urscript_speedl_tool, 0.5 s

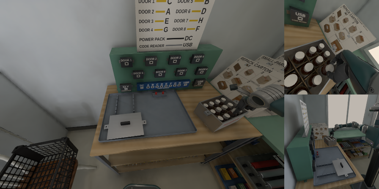R 543 447 336, 0 100 -1, 74 0 67, 11, tips 14 30 124, 16 67 125, 7 45 63, -10 43 56, -22 42 50. Base. Camera 579, 0 69 73, 100 0 0

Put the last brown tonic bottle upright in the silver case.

speedl(in_tool([-0.002, 0.000, 0.050, -0.01, -0.01, 0.00]), a=5)
rq_move(255)
set_thumb([0.000, 0.000, 0.000])
set_index([0.000, 0.000, 0.000])
set_middle([0.000, 0.000, 0.000])
set_ring([0.000, 0.000, 0.000])
set_little([0.000, 0.000, 0.000])
set_base([0.000, 0.000, 0.000])
